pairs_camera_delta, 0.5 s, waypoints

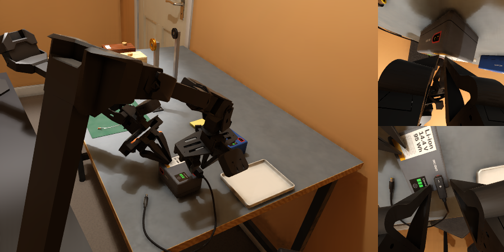R 22 104 715, -18 72 67, 83 -24 49, 32. L -56 85 747, 73 68 -2, 44 -45 78, 9. Camera 542, 9 -84 -54

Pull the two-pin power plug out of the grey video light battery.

R: position x=-2 y=+4 z=+0 grip=-4 | L: position x=+1 y=+0 z=+0 rotation rx=+0.3 ry=-0.5 rz=+0.3
